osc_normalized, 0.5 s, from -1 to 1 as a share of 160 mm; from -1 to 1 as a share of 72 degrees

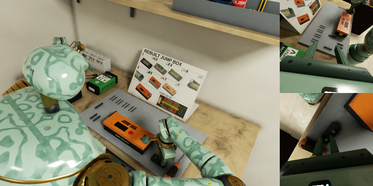R 410 -185 42, 0 0 -100, 55 84 0, 20. L 454 401 201, 25 -77 -58, -95 -30 0, 54. Base. Camera -56 -440 804, 59 52 -61, 69 -72 5

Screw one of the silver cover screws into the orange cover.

[0.004, 0.000, 0.089, -0.001, -0.001, 0.000, 1.00, 0.000, 0.000, 0.000, 0.000, 0.000, 0.000, 0.01, 0.000, 0.000, 0.000]
